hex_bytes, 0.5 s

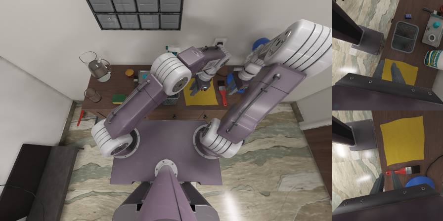R 376 614 364, 0 100 0, -9 0 100, 25. L 152 611 358, -20 98 -1, -9 -1 100, 25. Camera 812, 0 93 36, 100 0 0

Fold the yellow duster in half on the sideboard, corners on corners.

80C80183681180787FC5A7CD7E683B7FA81388EC5A
